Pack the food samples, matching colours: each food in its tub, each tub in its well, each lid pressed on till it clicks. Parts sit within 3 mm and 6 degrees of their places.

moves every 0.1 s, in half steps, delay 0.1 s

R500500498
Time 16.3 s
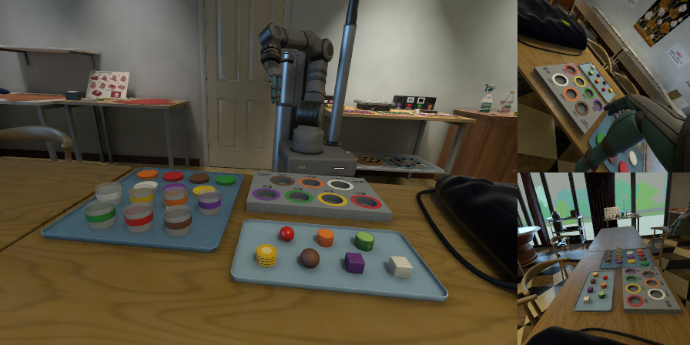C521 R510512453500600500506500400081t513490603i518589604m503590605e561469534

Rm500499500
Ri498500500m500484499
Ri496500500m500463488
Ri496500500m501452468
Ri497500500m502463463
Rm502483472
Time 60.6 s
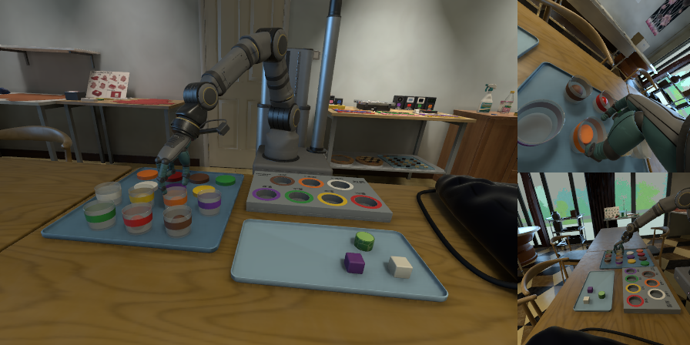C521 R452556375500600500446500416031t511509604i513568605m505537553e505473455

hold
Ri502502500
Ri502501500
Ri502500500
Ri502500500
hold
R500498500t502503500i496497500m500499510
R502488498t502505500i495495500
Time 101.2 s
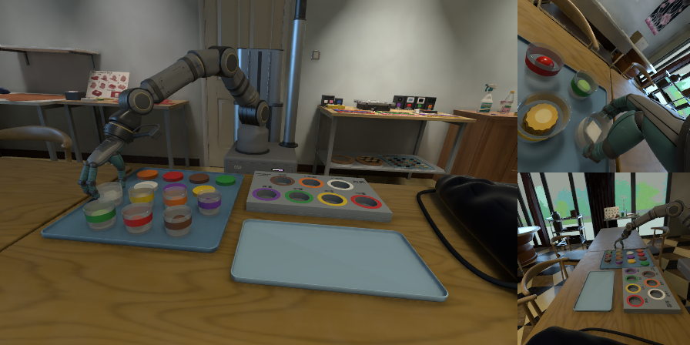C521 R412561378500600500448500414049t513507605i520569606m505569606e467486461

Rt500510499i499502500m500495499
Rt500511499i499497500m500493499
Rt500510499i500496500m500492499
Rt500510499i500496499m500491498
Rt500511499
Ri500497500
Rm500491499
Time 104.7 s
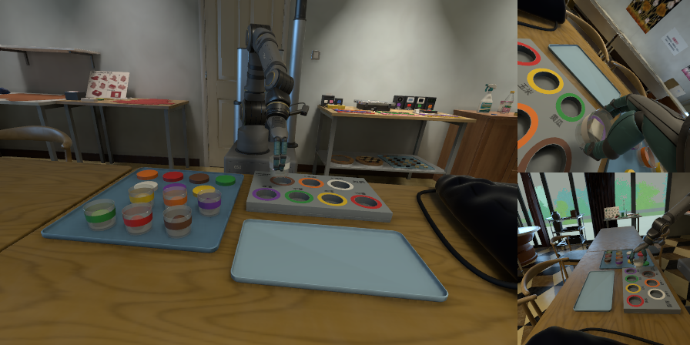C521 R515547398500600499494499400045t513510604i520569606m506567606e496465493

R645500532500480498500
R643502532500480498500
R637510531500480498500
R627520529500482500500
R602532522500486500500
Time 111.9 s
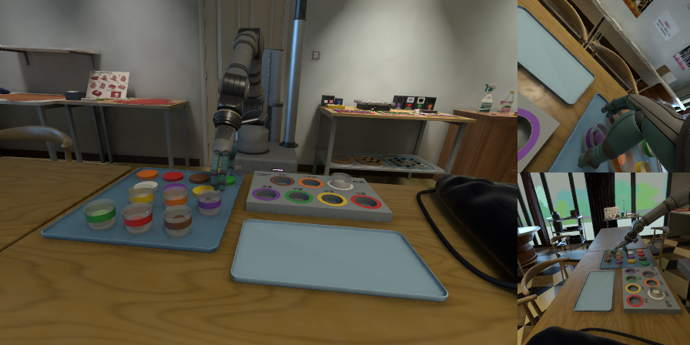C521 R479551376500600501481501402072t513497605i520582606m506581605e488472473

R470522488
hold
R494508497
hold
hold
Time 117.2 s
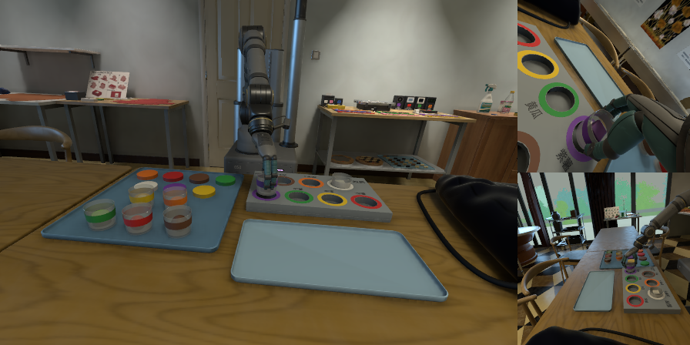C521 R505556387500600500513500401045t513510605i520567605m505567605e490468480

R498524500
R498534500500490500500
R500534500
R500528500
R500518500
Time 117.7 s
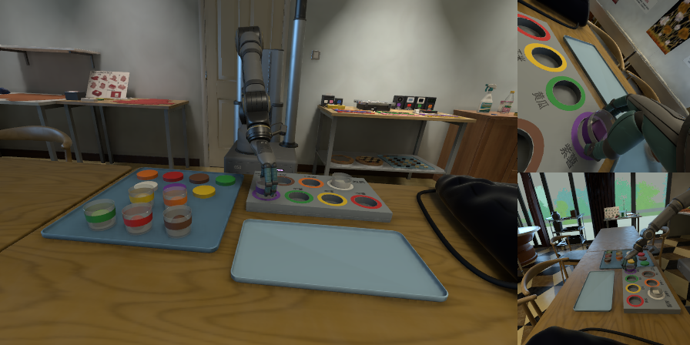C521 R505561387500600500520500402045t513510605i520567605m505567605e488470477

hold
Rt502511499
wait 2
Rt501506500i499497500m500497500
R498502500500502500500t499500500i499500500m499500500
R498502500500504500500t500499500i500501500m500501500
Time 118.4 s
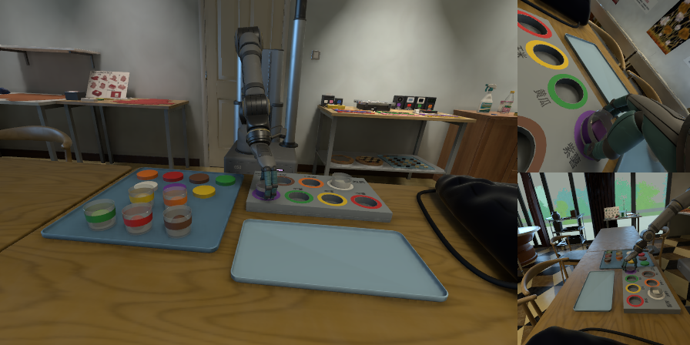C521 R505562387500600500521500402046t513509605i520567605m505567605e487470476

R498500500500506500500t500499500i500502500m500502500
R498490500t500498500i501502500m500503500
R494474499500504500500t500497500i500503500m500503500
R477454494500508500500t500492500i500508500m500509500
R453440490500512500500t500490500i500511500m500512500
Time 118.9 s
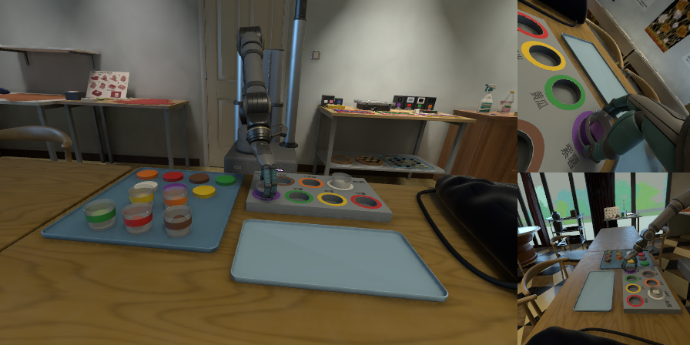C521 R504560387500600500518500402052t513506605i520571605m505571605e489470477

R420442480500520500500
R395450473500528500500i500505500m500505500
R375466469500534500500
R364480467500536500500
R360490465500538500500
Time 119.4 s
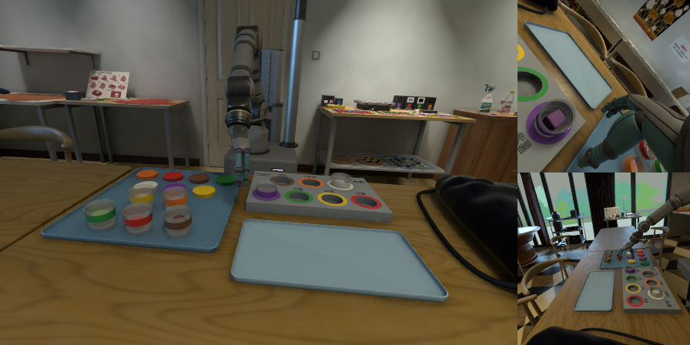C521 R487551383500600500502500400072t513497605i520581605m505581605e487469480

R360496465500538500500
R364500465500536500500
R373504469500534500500
R393512475500528500500
R414520480500524502500
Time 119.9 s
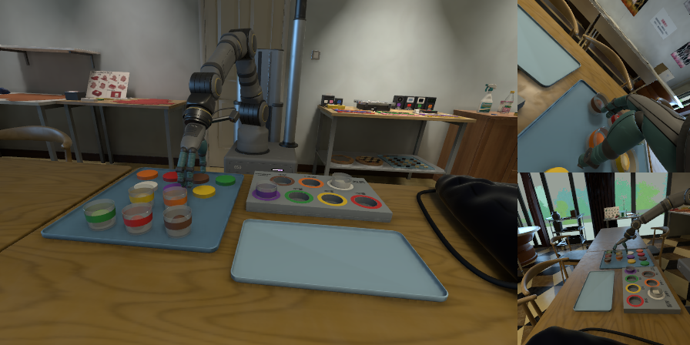C521 R461550377500600500478500403072t513497605i520581605m505581605e482472474

R443524488
R469522492500508502500
R487516496
hold
hold
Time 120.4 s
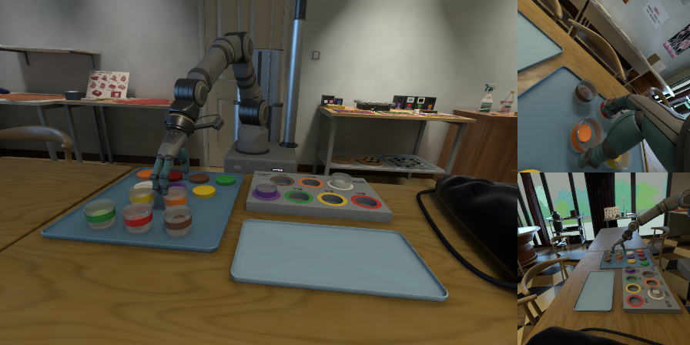C521 R452554375500600500470500405072t513497605i520581605m505581605e479475469

hold
hold
R500510500t500505500i500495500m500495500
R500524498t500511500i500489500m500489500
R500538498t500511500i500488500m500488500
R500544498t500510500i500489500m500489500
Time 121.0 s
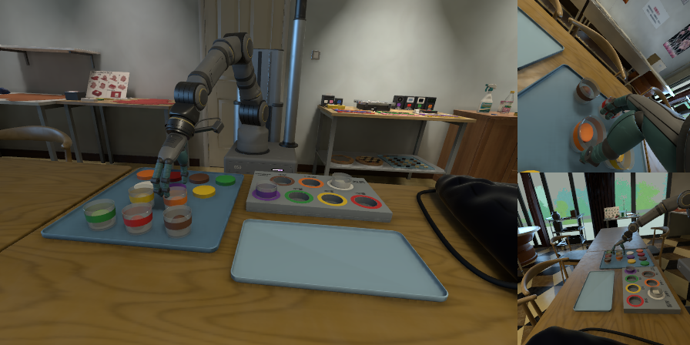C521 R452557375500600500470500405058t513503605i520574605m505575605e479476468

R500540500t500502500i500499500m500499500
R500530500t500506500i499499500m500498500
R500520500t500510499i499497500m500497499
Rm500496499
Rt501510499i500493499m500493499
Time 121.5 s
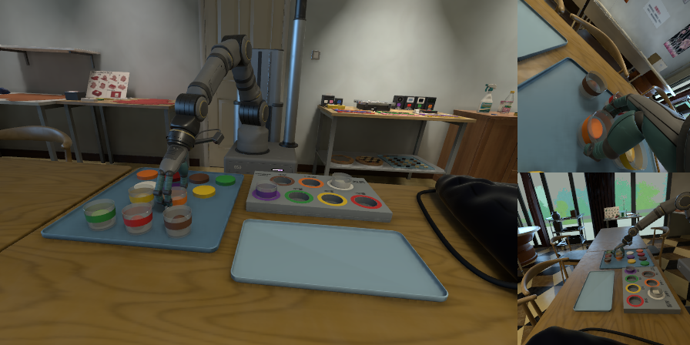C521 R452563375499600500469500405047t513510605i520569605m505569605e478478466

Rt501510499
Ri500493499m500493499
Rt501511499
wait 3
R500500500
R500494500
R502482502
R513460506500498500500
R530442514500494500500
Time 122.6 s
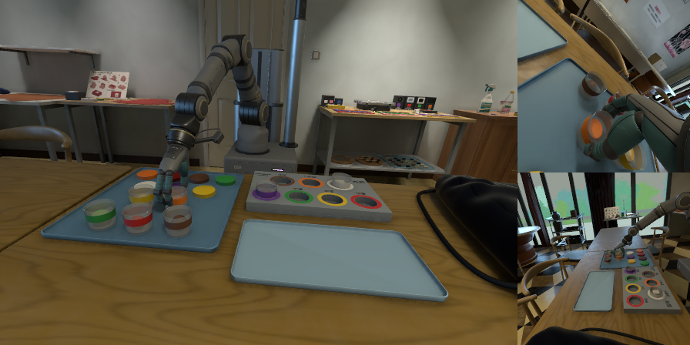C521 R452562375500600500470500405046t513509604i520568605m505568605e478477466

R559434525500486500500
R585438536500480500500
R608452544500476500500
R619466550500474498500
R625482553500472498500
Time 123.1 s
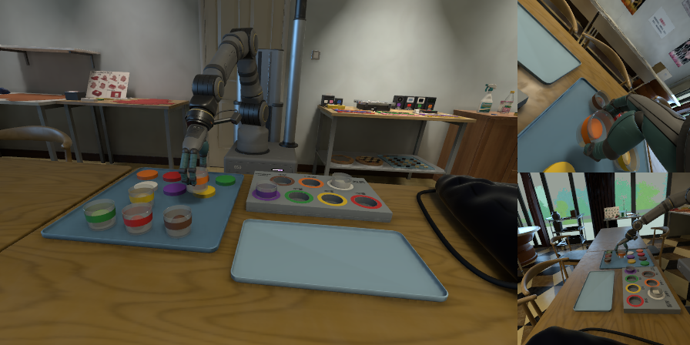C521 R466551380499600499480499402046t513509604i520568605m505568605e483471475

R627490553502470498500
R629496554502470500500
R629498554502470500500
R627500553500472500500
R627500553500472500500
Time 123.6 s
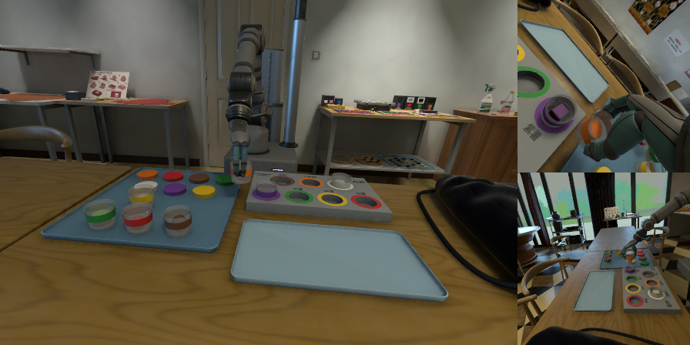C521 R491549390499600500499500400046t513509604i520568605m505568605e490466485

R627500553500470498500
R627500553500470498500
R629500554500470498500
R627500553500472500500
R623504553502472500500
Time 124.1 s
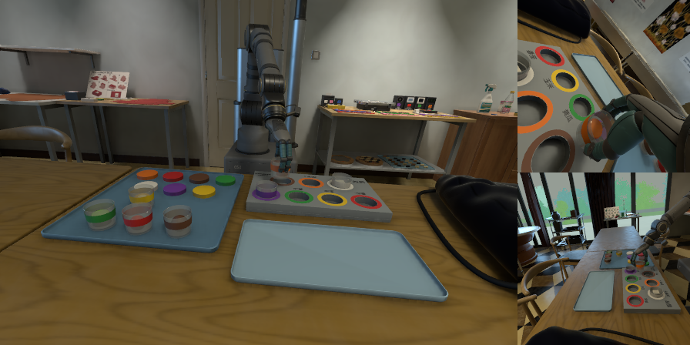C521 R516549400500600499519499402046t513509604i520568605m505568605e494465493

R613512549502474500500
R593524539502478498500
R570532529500484498500
R543532518500490498500
R525528511
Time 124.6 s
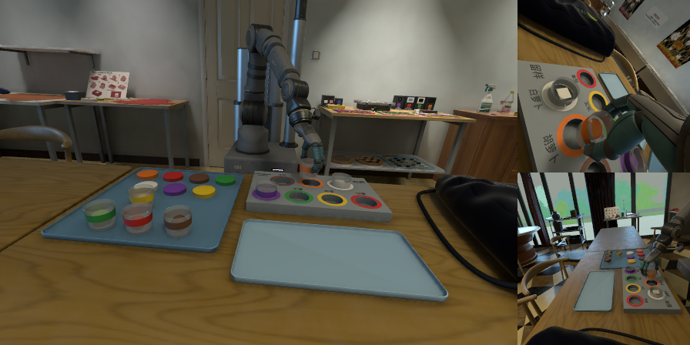C521 R535552408500600500533500406046t513509604i520568605m505568605e496465493

hold
hold
hold
hold
hold
R496504497500500502500
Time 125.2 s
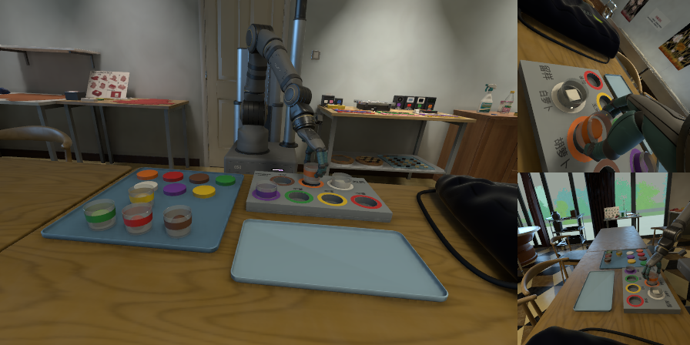C521 R538555409500600500535500406046t513509604i520568605m505568605e497465491

R496510499499500504500
R496522499
R498532500
R498534500500500502500
R496528499
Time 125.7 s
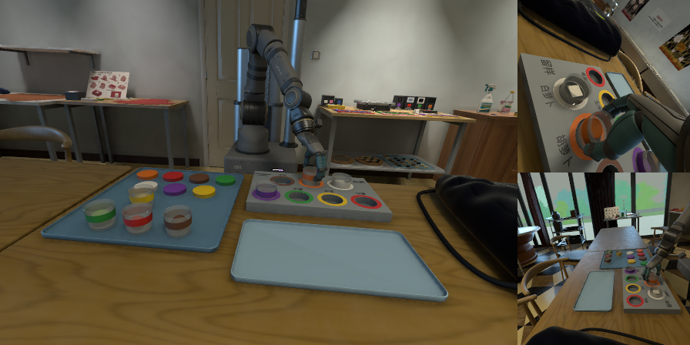C521 R537559409498600500535500406046t513509604i520568605m505568605e497466489

R496518499
hold
hold
hold
hold
Rt500509500i499496500m500496500
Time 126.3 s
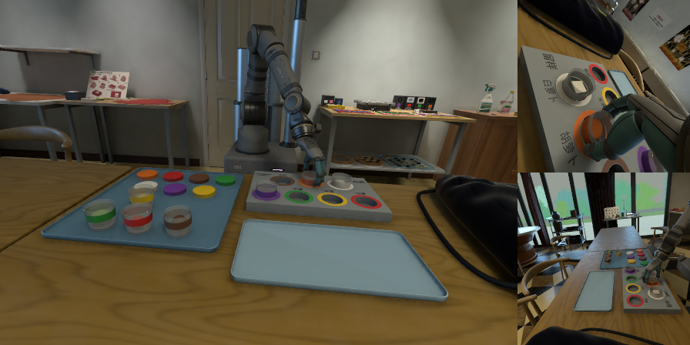C521 R537562409498600500535500406046t513509604i520567605m505568605e498466487

R498502500500502500500t500503500i500499500m500499500
R498502500500504500500t500499500i500501500m500501500
R498500500t500499500i500501500m500501500
R498488500500504500500t500498500i500502500m500502500
R498472498t500498500i500503500m500503500
R498444498t500494500i500506500m500506500
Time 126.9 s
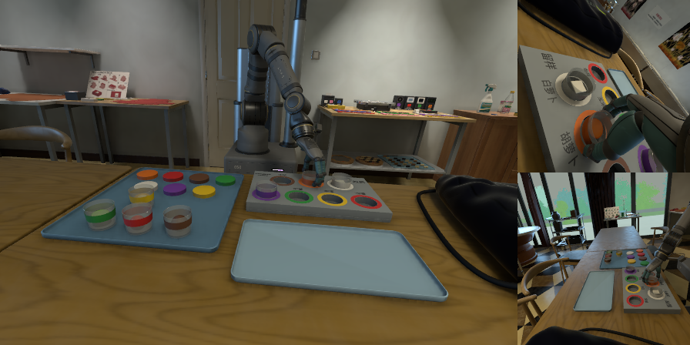C521 R537562409498600500533500406049t513507605i520569605m505569605e498466487

R493424495500502500500t500490500i500511500m500511500
R464434473500506500500i500510500m500510500
R432458449500514498500
R403480428500520498500
R389492417500522498500
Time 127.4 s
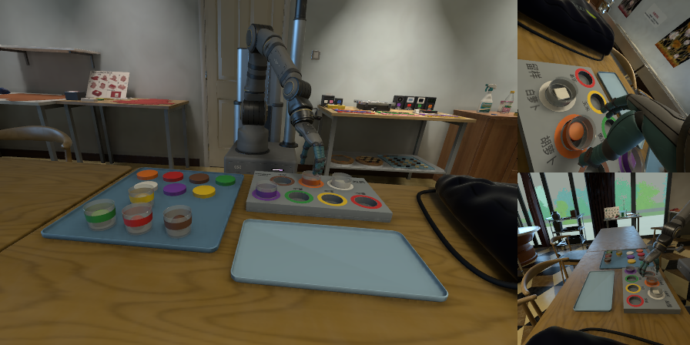C521 R533551406498600499530500404071t513497605i520581605m505581605e496465493

R384498412500524500500
R382498412500524500500
R380500411500524500500
R380500411500524500500e466520441
R380500411498524500500
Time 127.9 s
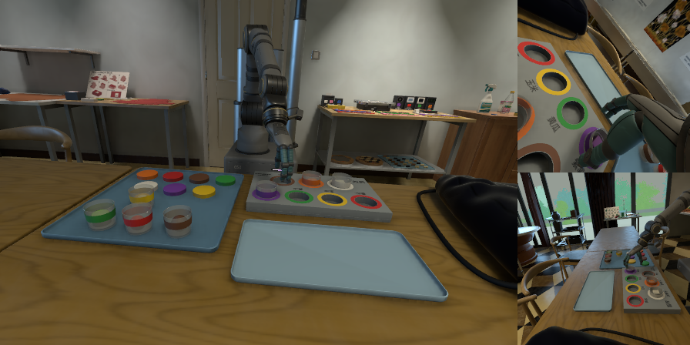C521 R511550390499600500514500401072t513497604i520581605m505581605e493467484

R382500412498524500500
R382500412498524500500
R382500412498524500500
R380500411500526500500
R382500412498524500500
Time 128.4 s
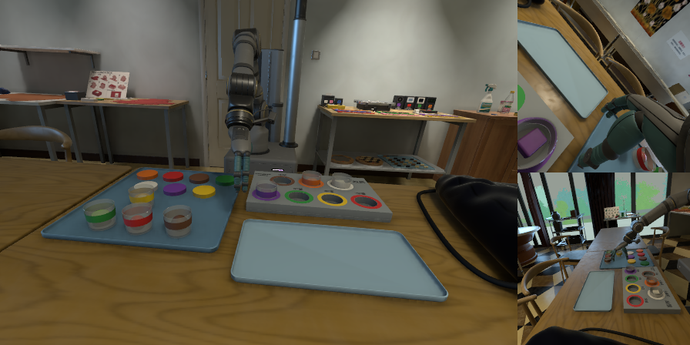C521 R488550373499600500498500400072t513497604i520581605m505581605e485473471

R385502416500524500500
R394504422498522500500
R410512435498518500500
R430520449498514500500
R453524467500510500500
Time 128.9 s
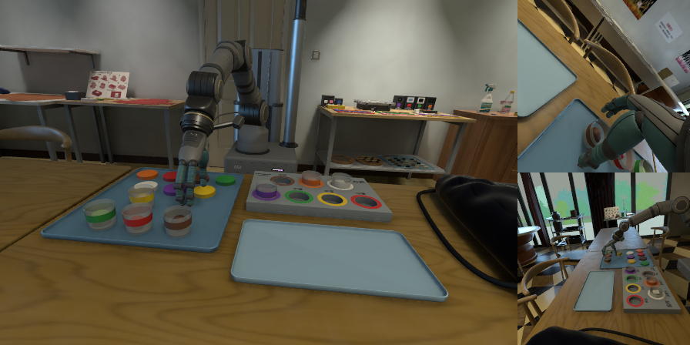C521 R466551357500600500483500401072t513497604i520581605m505582605e479484458

R473522481
R489516492
hold
hold
hold
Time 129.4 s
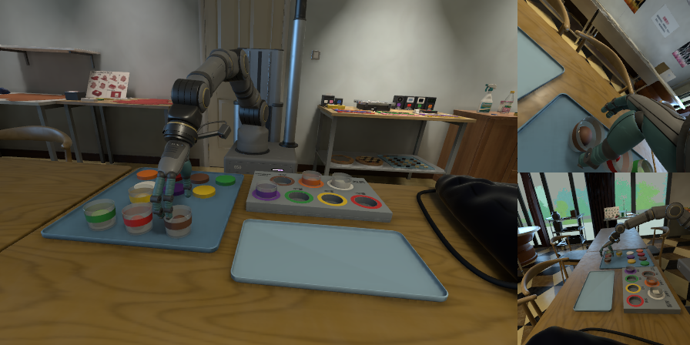C521 R460554353500600501479501402072t513497604i520581605m505582605e477489454

hold
R498510498t500503500i500496500m500497500
R498522498t500508500i500491500m500491500
R498536498t500512500i500487500m500488500
R500544498t500511500i500488500m500488500
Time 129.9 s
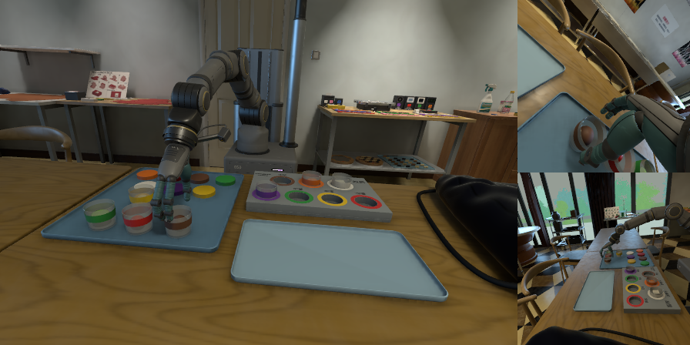C521 R460557353500600500479500402062t513502605i520576605m505576605e477490453

R500540500t500505500i500494500m500495500
R500532500t500499500i500499500
Rt500503500i499499500
Rt500508500i499496500m500497500
Rt500512499i499494500m500495499
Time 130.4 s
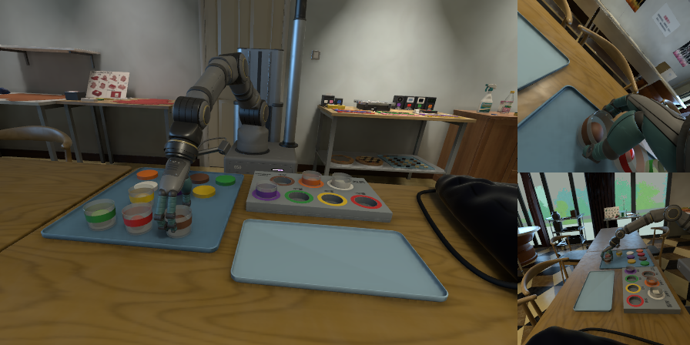C521 R460563352500600500479500402049t513508605i520568605m505569605e476492452

hold
Rt501511499i500493499m500494499
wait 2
Rt501511499
hold
R500498500
R500490500
R502478502
R508456510498498500500
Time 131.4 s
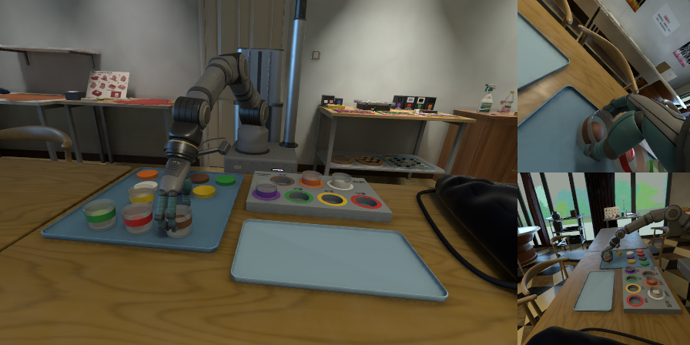C521 R460563352500600501479500402045t513509605i520567605m505567605e476492452

R520438522498494500500
R541430544500488500500
R561432568500482500500
R578444585500478500500
R589458595500474500500
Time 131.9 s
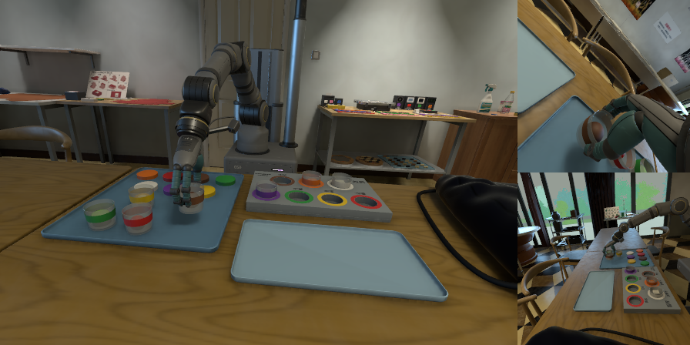C521 R467551359500600500485500401045t513509605i520567605m505567605e478483459

R596474601502472500500
R597486603502472500500
R597494605502472500500
R597498605502472500500
R597500605502472500500
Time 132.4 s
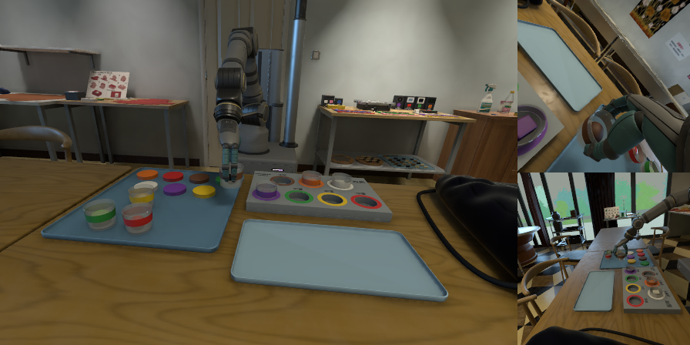C521 R486547378500600499503499400045t513509605i520567605m505567605e484471475

R597502605502472500500
R597502605502472498500
R595504603502472498500
R592512598502472498500
R583522590500474500500
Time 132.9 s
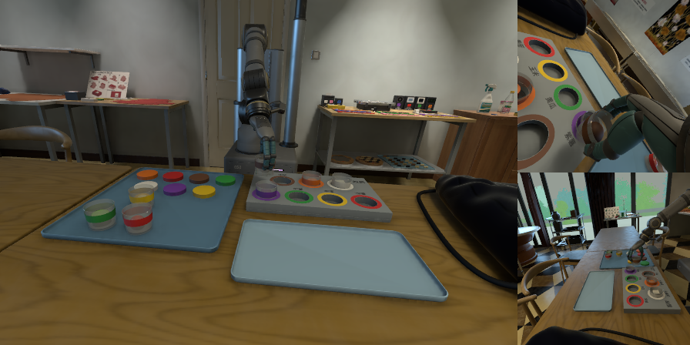C521 R505547398500600500522500402045t513509605i520567605m505567605e492465491

R568534573500480500500
R547542553500486500500
R529540532
R513532517
hold
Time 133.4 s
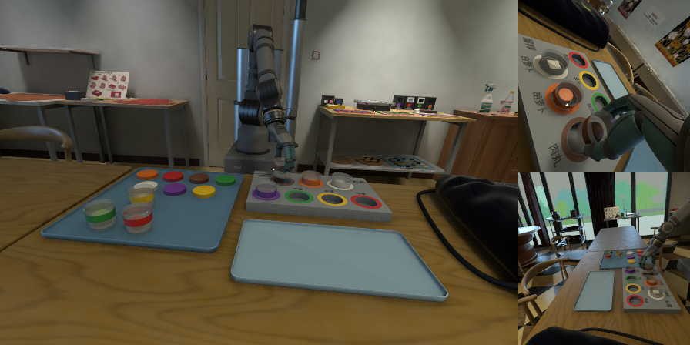C521 R517554410499600499532500405045t513509605i520567605m505567605e497464499

R502510502502498498500
hold
Rt502512499i499493500
R498500498500500500500
hold
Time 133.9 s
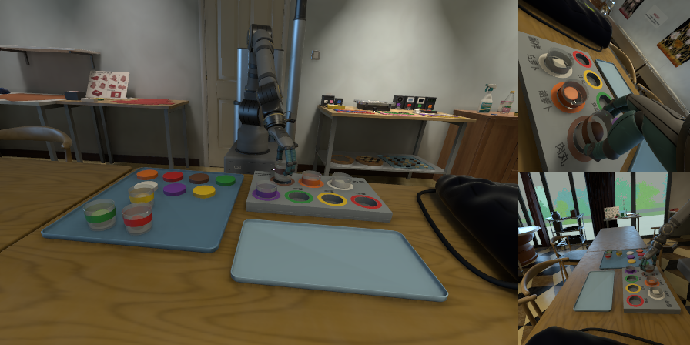C521 R517556411500600500534500406045t513509605i520567605m505567605e496464498

hold
hold
R498504500
R496512499500500498500
R496524499
R496534499
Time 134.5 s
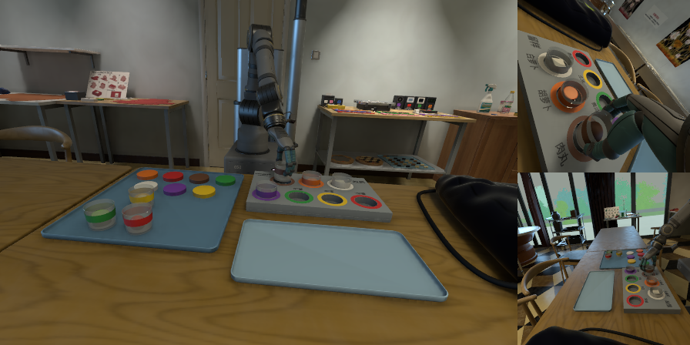C521 R517556410500600500533500406045t514509605i520567606m505567605e496464498

R496534497
R498528498
R498518498
hold
hold
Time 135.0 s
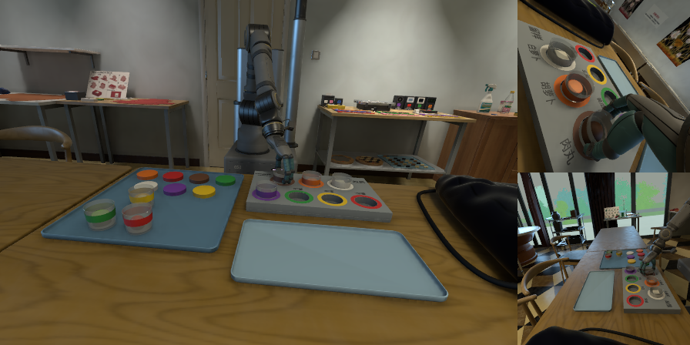C521 R517562410501600500533500406045t514509605i520567606m505567605e494465493

hold
Rt500512499m500496499
hold
Rt500509499i499495499m500497499
Rt500503500i500498500m500499500
R498500498500502500500t500499500i500501500m500501500
R498500498500504500500t500499500i500501500m500501500
R498498498500504500500t500498500i500502500m500502500
R498488500500504500500t500498500i500503500m500503500
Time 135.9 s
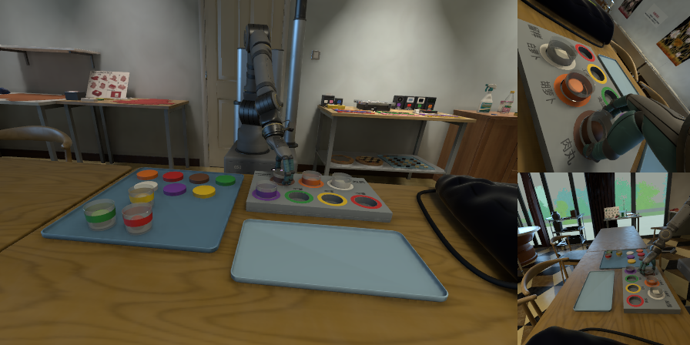C521 R517562410501600500533500405048t514508605i520568606m505568605e494465493

R494474497500504500500t500495500i500507500m500507500
R477454490500508500500t500490500i500511500m500511500
R453440479500512500500i500510500m500511500
R421442467500520500500t499494500m500507500
R394452457500526500500
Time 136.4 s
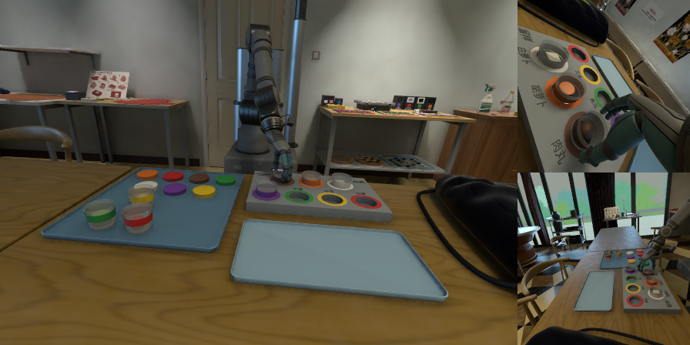C521 R514557409501600500528500404068t513499605i520579606m506579605e495464496

R375468449500532500500
R366482443500536500500
R362492443500536500500
R360496442500536502500
R360498442500536502500
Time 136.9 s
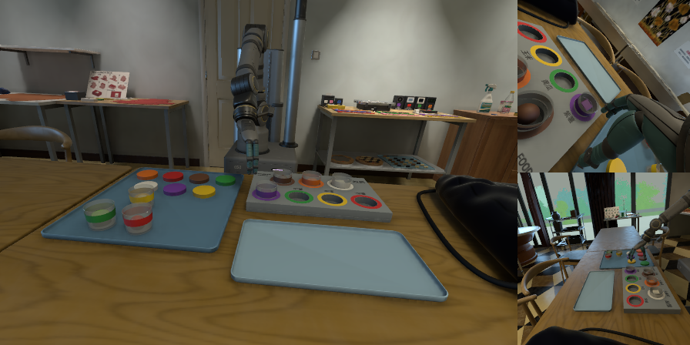C521 R491550400501600500509500400072t513497605i520581606m506581605e492465493

R360500444500536502500
R360500444500536502500
R360500444500536502500
R362500443500538502500e453528443
R362502443500536502500
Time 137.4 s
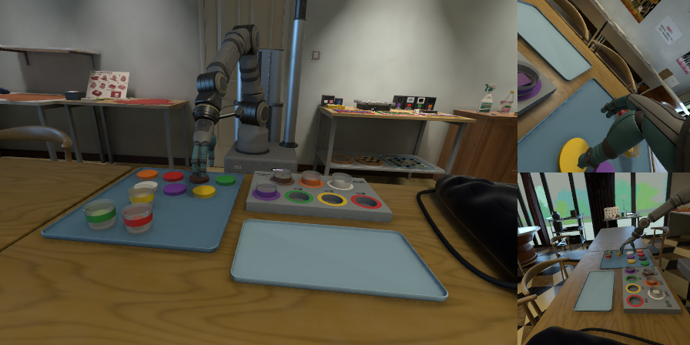C521 R464550389501600500484500401072t513497605i520581606m506581605e483468483

R368502446500536502500
R375504449500532502500
R396512457500528502500
R417520467500522502500
R445524478498514502500
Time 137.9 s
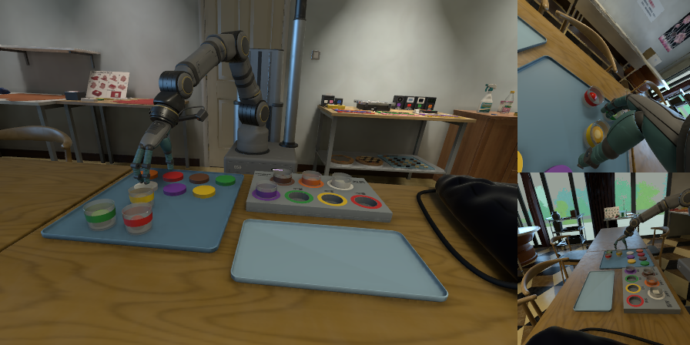C521 R439551379500600501462501407072t513497605i520581606m506581605e475475472

R470522486
R487516494
R496508497500502500500
hold
hold
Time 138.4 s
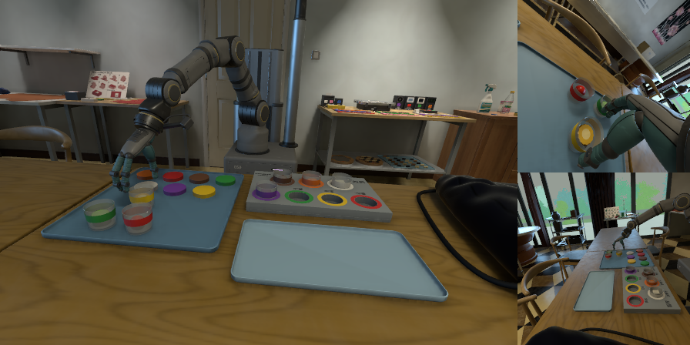C521 R432554377500600500457500410072t513497605i520581606m506581605e472479467

R500500500
hold
R500502500t500502500i500498500m500497500
R500510498t500508500i500493500m500491500
R500524498t500511500i500489500m500488500
R498536498t500510500i500490500m500488500
R498544500t500510500i500491500m500495500
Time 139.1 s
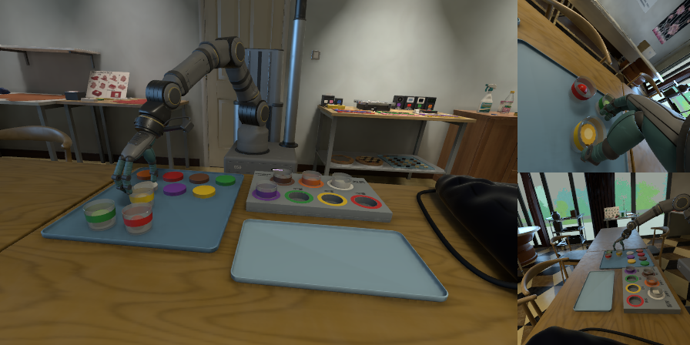C521 R432557376500600500456500410055t513505605i520573606m506572605e472479467

R498538500t500503500i500496500
R500532500t500500499i500501500m500499500
Rt500503500i499499500m500496500
Rt500508499i499497499m500495499
Rt500510500i499496499m500495499
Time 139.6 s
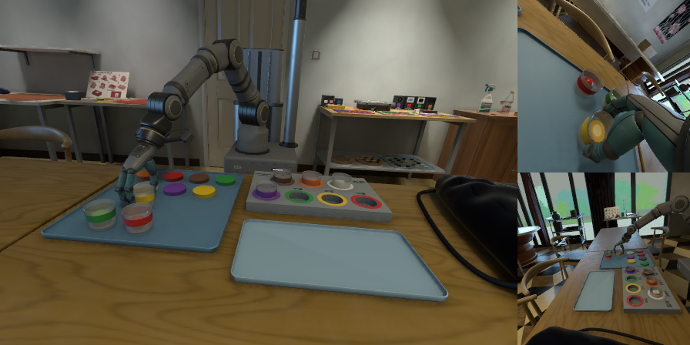C521 R432563376500600500456500410048t513508604i520569606m506568605e471481465

Rt500512499i500494499m500493499
hold
Ri500494500m500492499
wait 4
R500492500
R504478501
R518456501500498500500
R538438503500496500500
